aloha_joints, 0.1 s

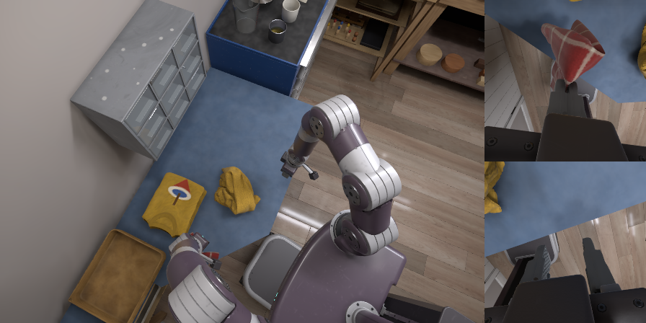R joints 30 36 32 111 -27 0 -3, 314 -333 924, 1 0 -100, 0 -100 0, 44. L joints -12 47 -3 117 0 19 6, 427 111 991, 0 0 -100, -10 -99 0, 3. Torso joints 839. Base. Camera 292 41 1957, 18 -27 -94, -83 -55 0
[-0.208, 0.827, -0.054, 2.034, 0.007, 0.336, 0.098, 0.03, 0.519, 0.623, 0.566, 1.944, -0.466, -0.002, -0.052, 0.47, 0.839, 0.000, 0.000, 0.000]

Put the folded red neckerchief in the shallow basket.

[-0.213, 0.830, -0.056, 2.027, 0.001, 0.346, 0.108, 0.00, 0.526, 0.633, 0.555, 1.948, -0.469, -0.004, -0.054, 0.47, 0.839, 0.038, 0.037, -0.084]
